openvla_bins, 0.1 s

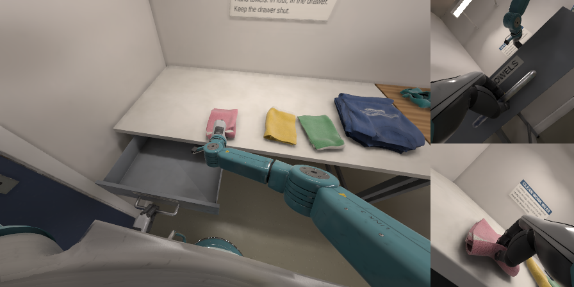R 23 -60 688, 13 4 99, 17 -99 2, 2, tips 9 32 124, 21 47 124, 3 52 128. L -254 282 615, 14 -19 97, -12 97 21, 0, tips 15 -43 122, 21 -51 124, 6 -48 123. Base. Head 12 52. Camera 1365, 0 -61 -79

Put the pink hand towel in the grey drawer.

128 128 128 128 128 128 0 128 128 128 128 128 128 128 128 128 128 129 127 128 128 128 0 128 128 128 128 128 128 128 128 128 128 128 128 128 128
